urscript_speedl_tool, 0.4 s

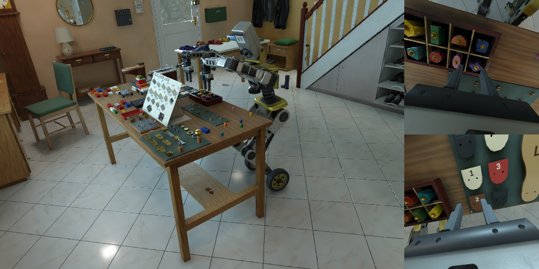R -167 688 2385, 1 100 0, -55 0 84, 42. L -18 690 2125, -1 100 0, 55 0 -84, 40. Base. Camera 1609, -4 45 89, 100 8 0

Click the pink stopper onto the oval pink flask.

speedl(in_tool([0.000, 0.000, 0.000, 0.00, 0.00, 0.00]), a=5) # right
rq_move(158) # right
speedl(in_tool([0.051, 0.213, 0.052, 0.00, 0.00, 0.00]), a=5) # left
rq_move(163) # left
set_base([0.000, 0.000, 0.000])
